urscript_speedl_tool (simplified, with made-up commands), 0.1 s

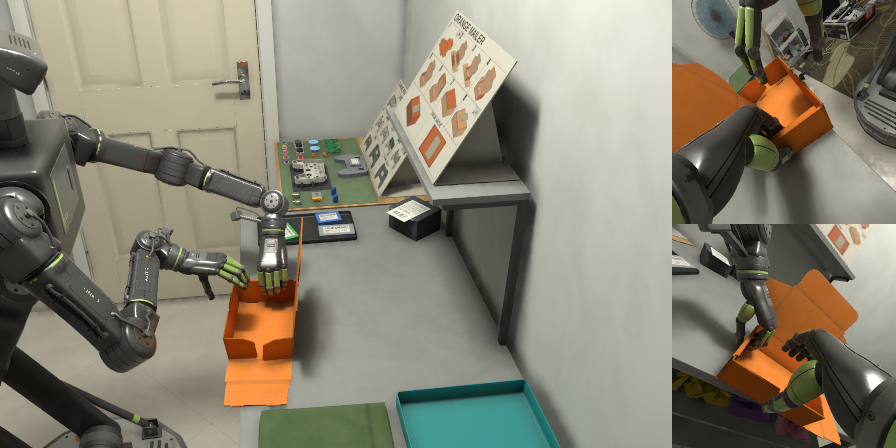R -275 983 1332, 42 91 1, 90 -42 6, 83, tips 15 -5 125, 21 93 125, 4 92 125, -12 90 122, -28 94 107. L -190 1047 1412, 0 100 -5, 4 5 100, 4, tips 16 -42 123, 20 -61 126, 3 -60 125, -12 -61 121, -27 -60 109. Base. Camera 1850, -1 52 86, 100 1 0

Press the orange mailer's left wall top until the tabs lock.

right: speedl(in_tool([0.165, -0.008, 0.064, -0.19, -0.03, 0.04]), a=5)
right: rq_move(75)
right: set_thumb([0.000, 0.047, 0.002])
right: set_index([0.000, -0.012, 0.000])
right: set_middle([0.000, 0.000, 0.000])
right: set_ring([0.000, 0.000, 0.000])
right: set_little([0.000, 0.000, 0.000])
left: speedl(in_tool([0.000, 0.000, 0.000, 0.00, 0.00, 0.00]), a=5)
left: rq_move(255)
left: set_thumb([0.000, 0.000, 0.000])
left: set_index([0.000, 0.000, 0.000])
left: set_middle([0.000, 0.000, 0.000])
left: set_ring([0.000, 0.000, 0.000])
left: set_little([0.000, 0.000, 0.000])
set_base([0.000, 0.000, 0.00])
